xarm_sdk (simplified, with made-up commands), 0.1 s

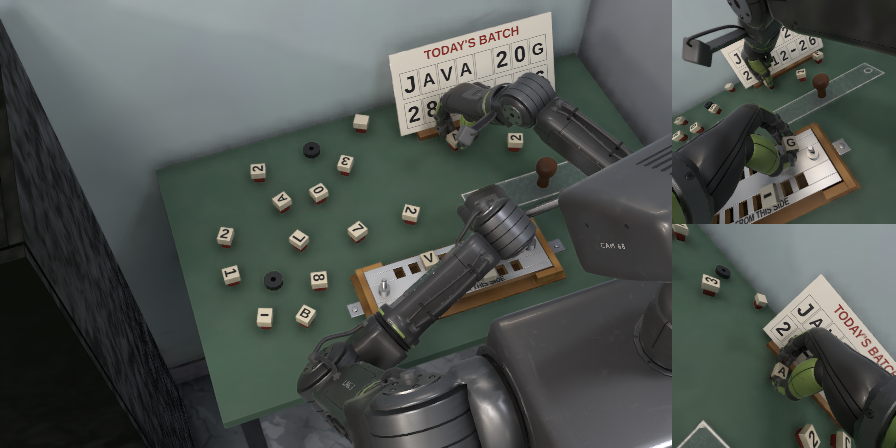R 652 -97 34, 12 3 -99, 94 32 13, 21, tips 15 28 124, 24 64 126, 6 64 125, -10 40 64, -22 39 57. L 431 -85 47, 0 -27 -96, -100 4 -2, 19, tips 16 -28 124, 25 -64 126, 6 -62 125, -10 -43 56, -22 -42 51. Base. Camera -216 355 1130, 57 -15 -81, -32 -95 -5
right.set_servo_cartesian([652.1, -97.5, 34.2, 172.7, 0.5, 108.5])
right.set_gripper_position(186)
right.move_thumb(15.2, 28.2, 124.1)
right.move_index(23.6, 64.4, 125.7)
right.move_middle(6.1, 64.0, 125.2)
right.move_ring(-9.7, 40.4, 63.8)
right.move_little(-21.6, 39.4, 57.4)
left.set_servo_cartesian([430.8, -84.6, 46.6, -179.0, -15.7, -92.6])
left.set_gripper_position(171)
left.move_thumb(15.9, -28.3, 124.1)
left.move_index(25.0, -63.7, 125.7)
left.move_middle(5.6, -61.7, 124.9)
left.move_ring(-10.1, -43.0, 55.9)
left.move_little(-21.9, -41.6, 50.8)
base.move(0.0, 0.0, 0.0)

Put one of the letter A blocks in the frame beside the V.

right.set_servo_cartesian([652.6, -97.2, 37.9, 172.7, 0.5, 108.5])
right.set_gripper_position(53)
right.move_thumb(16.1, 39.1, 121.4)
right.move_index(22.6, 57.4, 123.8)
right.move_middle(6.1, 58.0, 123.3)
right.move_ring(-9.7, 40.4, 60.9)
right.move_little(-20.9, 39.4, 56.3)
left.set_servo_cartesian([431.6, -83.3, 45.3, -179.0, -15.5, -92.5])
left.set_gripper_position(50)
left.move_thumb(15.9, -29.3, 124.1)
left.move_index(25.0, -63.2, 125.7)
left.move_ring(-10.2, -43.2, 55.8)
left.move_little(-21.5, -41.6, 50.8)
